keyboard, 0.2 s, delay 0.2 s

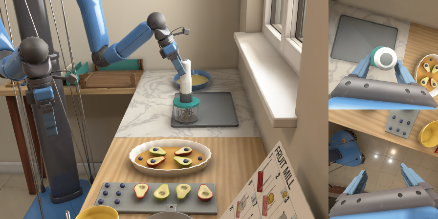R -360 438 938, 2 100 -1, 38 -2 -92, 94. L 52 436 1422, 43 90 -2, -4 0 -100, 68. Base. Camera 671, -2 40 92, 100 5 0

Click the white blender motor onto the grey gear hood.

L> a29 r6 w1
